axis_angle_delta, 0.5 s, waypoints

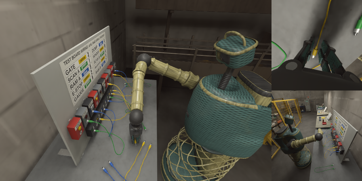R 577 195 20, 1 -4 -100, -98 -21 0, 23. Base. Camera 539 746 831, 6 -81 -58, -100 -10 2

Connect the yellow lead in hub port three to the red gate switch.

position: 0.0 0.0 -0.3; rotation: -0.28 -0.79 -0.54 0.1; gripper: 0.3
base: 0.0 0.0 0.0
